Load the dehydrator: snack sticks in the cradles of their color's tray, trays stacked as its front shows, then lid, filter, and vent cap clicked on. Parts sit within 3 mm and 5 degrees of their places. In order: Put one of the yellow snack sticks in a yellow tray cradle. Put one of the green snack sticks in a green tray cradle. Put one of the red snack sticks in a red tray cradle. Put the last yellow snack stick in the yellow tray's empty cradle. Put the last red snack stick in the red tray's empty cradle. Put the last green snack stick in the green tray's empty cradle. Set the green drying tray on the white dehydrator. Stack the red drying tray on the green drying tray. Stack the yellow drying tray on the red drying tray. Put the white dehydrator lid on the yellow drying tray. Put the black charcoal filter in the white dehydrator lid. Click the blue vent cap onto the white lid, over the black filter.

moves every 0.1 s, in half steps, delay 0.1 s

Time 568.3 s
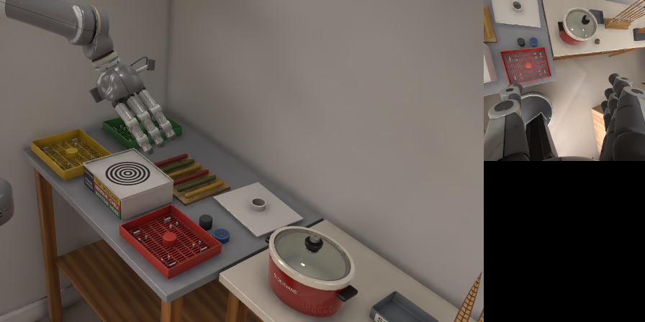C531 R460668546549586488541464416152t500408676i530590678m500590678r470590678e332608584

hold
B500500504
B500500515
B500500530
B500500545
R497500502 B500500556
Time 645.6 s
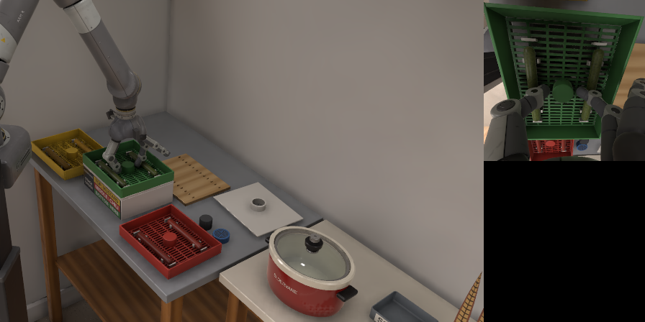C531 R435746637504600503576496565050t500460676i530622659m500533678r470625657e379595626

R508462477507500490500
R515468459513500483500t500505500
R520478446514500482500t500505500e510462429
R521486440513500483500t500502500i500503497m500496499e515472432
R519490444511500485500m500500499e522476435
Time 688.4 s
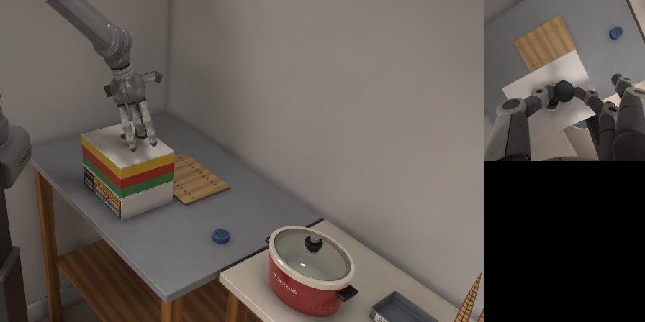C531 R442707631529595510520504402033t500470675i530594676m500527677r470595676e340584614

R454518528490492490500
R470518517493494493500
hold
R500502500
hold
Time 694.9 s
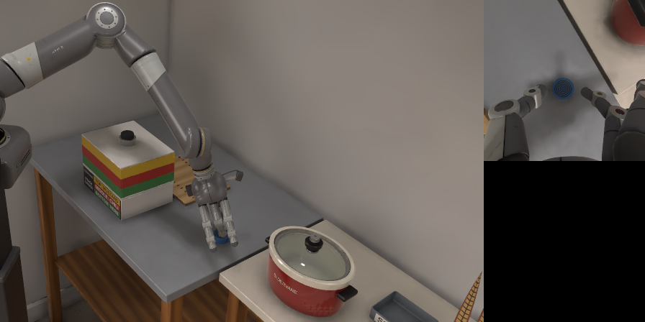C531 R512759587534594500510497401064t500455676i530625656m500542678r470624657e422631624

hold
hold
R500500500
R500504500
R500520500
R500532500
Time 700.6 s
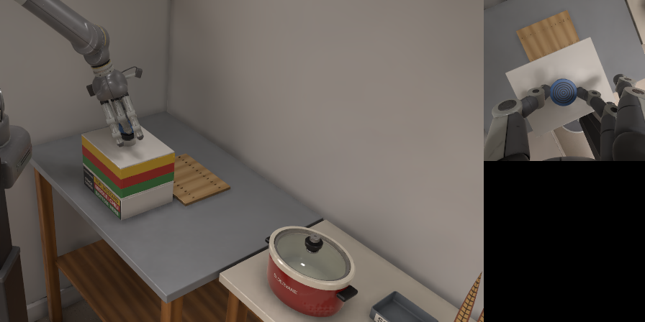C531 R434710636535594505524497403045t500463675i530597676m500531678r470595675e325594625

R500502500
R503514500
R502524499
R502526499
R500524500
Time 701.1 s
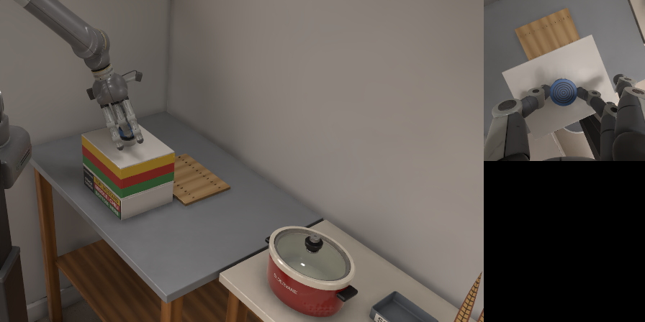C531 R434714636535594505524497403045t500463675i530597676m500531678r470595675e328594626

R500520500
R500518500
R499522498
R499526498
R497524500
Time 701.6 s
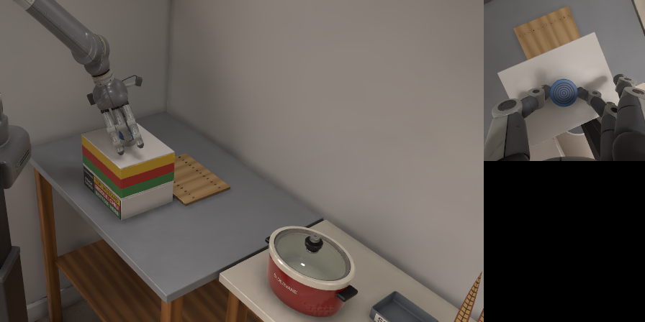C531 R434716636535593506524497403044t500464675i530597676m500532677r470595675e331593626

hold
hold
R499512498
R499502498
R499498498
R499494498
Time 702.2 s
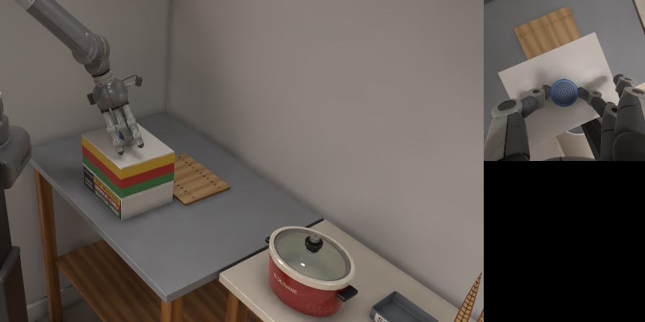C531 R434716636535594506524497403045t500464675i530597676m500532677r470595675e330593626

hold
hold
hold
R500500500
R502504499t500520495i500499500m500470490r500499501
Rt500507499m500489498r500500501
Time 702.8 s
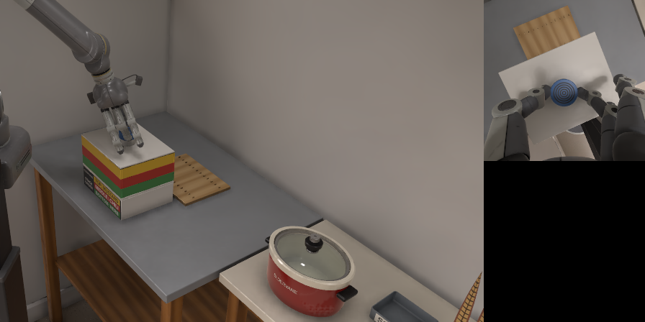C531 R434716636535594506524497403045t500464675i530597676m500532677r470595675e330594626

Rt500499500i500501500m500501500r500500499
R500502500t500498500i500501500m500502500r500500499
Rt500497500m500503500
Rt500497500m500502500r500501500
Rt500497500i500501499m500503500r500502499
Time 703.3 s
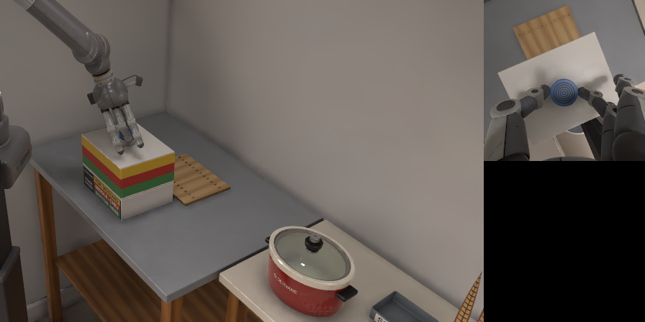C531 R434716636535594506524497403052t500461675i530598676m500536678r470595675e330594626

Rt500498500i500503498r500504499
R500496500i500515491r500516492
R500478500i500516490m500502500r500517490
R500458500t500496501i500516489m500505501r500516490
R496440498t500489501i500514489m500511501r500513491
R493432493500500503500i500511492m500510500r500509493
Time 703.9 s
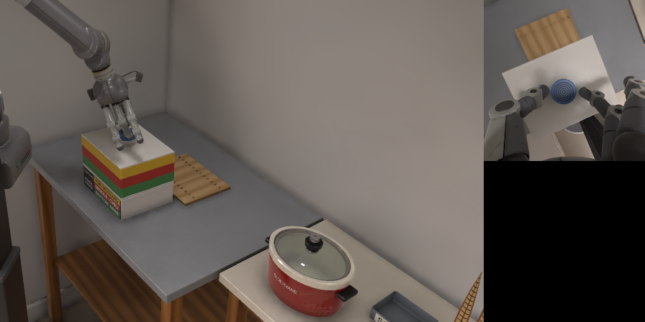C531 R434711636535594506524497403057t500459675i530613666m500539678r470612666e327593625

R479428481499498508500r500508494
R465430469498500514500i500504497r500505496
R461446467498500514500
R466466473498500511500
R481486484497500507500r500501499
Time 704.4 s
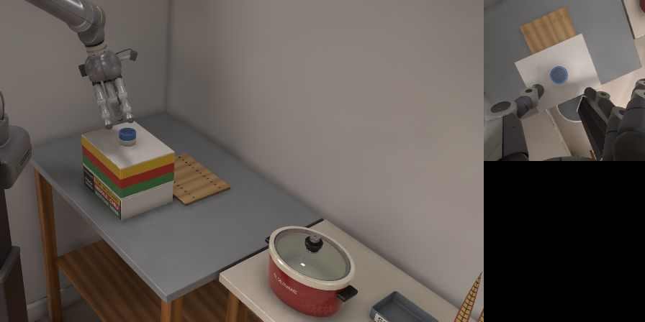C531 R427693630527596505525498403077t500449676i530625657m500549678r470624658e316591615

hold
hold
R501500502
hold
hold
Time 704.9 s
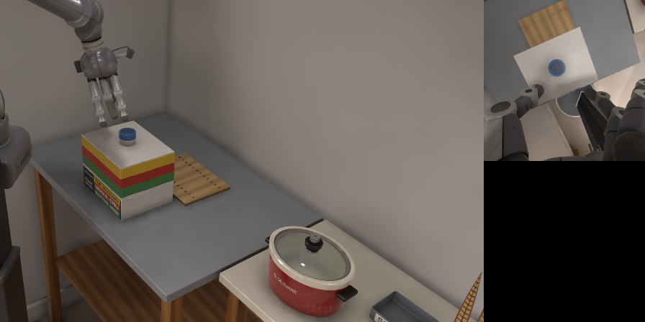C531 R425691628525597504525498403077t500449676i530625657m500549678r470623659e315591614

R500500500
hold
hold
hold
hold
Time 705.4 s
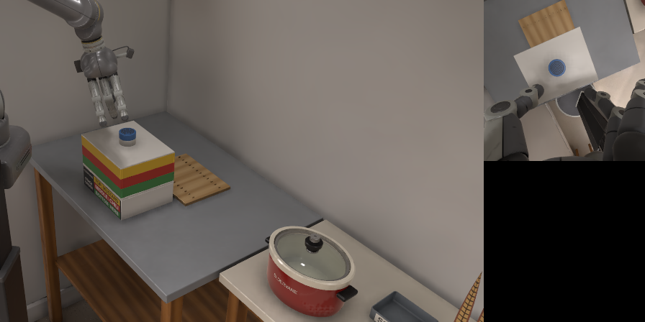C531 R424691628525597504525498403077t500449676i530625657m500549678r470623659e315591614

hold
hold
hold
hold
hold
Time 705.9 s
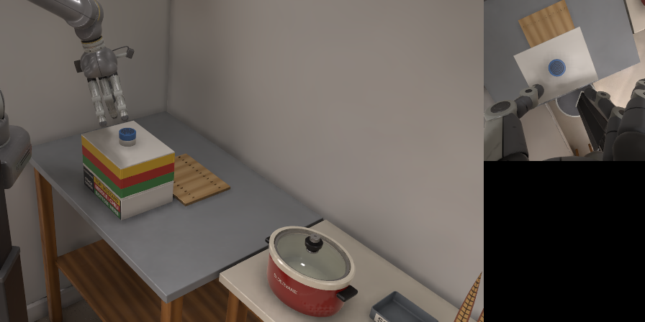C531 R424691628525597504525498403077t500449676i530625657m500549678r470623659e315591614

done
